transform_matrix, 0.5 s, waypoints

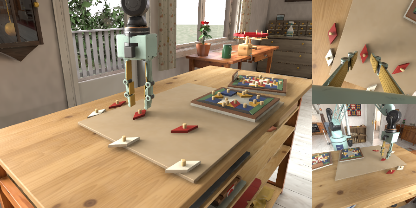R 766 534 898, 0 0 -100, -97 -26 0, 55. Camera 152 1123 1198, 63 -70 -35, -75 -67 -2
matrix: 0.262 -0.965 0.001 0.766 -0.965 -0.262 0.000 0.534 0.001 -0.001 -1.000 0.898; gripper: 0.055

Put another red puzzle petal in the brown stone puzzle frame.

matrix: 0.262 -0.965 0.002 0.765 -0.965 -0.262 0.001 0.533 0.000 -0.003 -1.000 0.875; gripper: 0.028
